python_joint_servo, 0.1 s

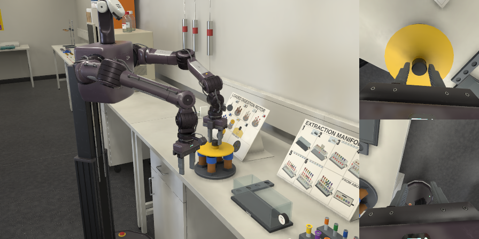R joints 102 41 -125 78 -65 14 -31, 556 -306 170, 0 0 -100, -37 -93 0, 53. L joints 89 4 -110 55 -73 11 34, 582 37 157, 0 0 -100, 95 -31 0, 43. Torso joints 929. Base. Camera 981 -1512 810, -33 89 -32, 94 34 -2
right.servo_j([1.776, 0.715, -2.180, 1.363, -1.134, 0.245, -0.538])
right.gripper.move(0.053)
left.servo_j([1.561, 0.065, -1.918, 0.956, -1.275, 0.184, 0.602])
left.gripper.move(0.043)
torso.move(0.929)
base.move(0.000, 0.000, 0.000)

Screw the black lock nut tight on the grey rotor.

left.servo_j([1.560, 0.062, -1.918, 0.950, -1.278, 0.187, 1.078])
